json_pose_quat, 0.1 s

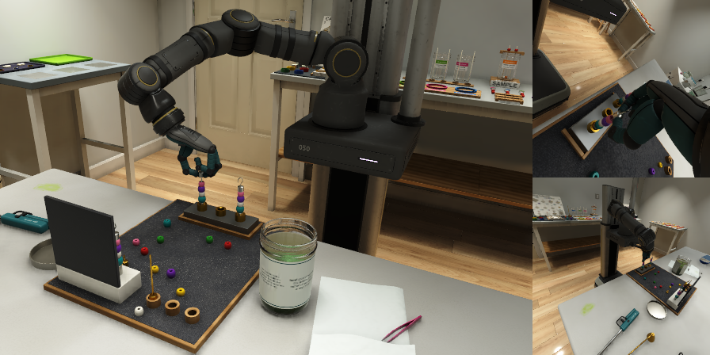R 442 -164 843, -1 5 -100, -22 97 5, 3, tips 14 27 90, 15 48 92, 5 37 57. Base. Camera 1124 282 1201, -84 -37 -40, -42 90 4
{"arm": {"position": [0.442, -0.164, 0.843], "rotation": [0.003, 0.110, -0.994, -0.025], "gripper": 0.003, "thumb": [0.014, 0.027, 0.090], "index": [0.015, 0.048, 0.092], "middle": [0.005, 0.037, 0.057]}, "base": [0.000, 0.000, 0.000]}

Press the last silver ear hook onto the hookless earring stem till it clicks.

{"arm": {"position": [0.442, -0.164, 0.836], "gripper": 0.000, "thumb": [0.014, 0.029, 0.089], "index": [0.015, 0.046, 0.091], "middle": [0.005, 0.037, 0.058]}}
